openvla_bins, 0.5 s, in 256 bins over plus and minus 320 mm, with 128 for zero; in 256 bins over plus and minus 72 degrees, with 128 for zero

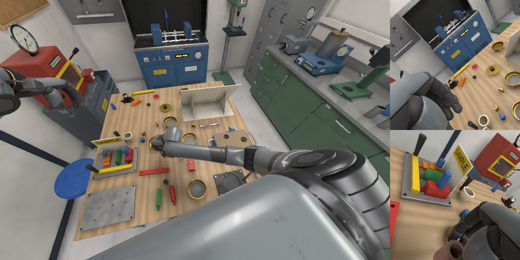R -198 114 762, -1 59 81, -90 -36 25, 27, tips 16 24 124, 25 67 125, 6 67 124, -13 40 60. L -388 -70 422, 0 58 81, 13 81 -57, 26, tips 16 -25 124, 25 -68 124, 6 -68 125, -13 -40 67. Base. Head -22 54. Camera 1647, 0 -59 -81

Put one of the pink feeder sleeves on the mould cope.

167 111 120 129 120 118 32 128 128 128 128 128 128 128 128 128 128 128 127 128 128 128 128 128 128 70 128 128 128 128 128 128 128 128 128 128 128 128 128 128 128 128 128
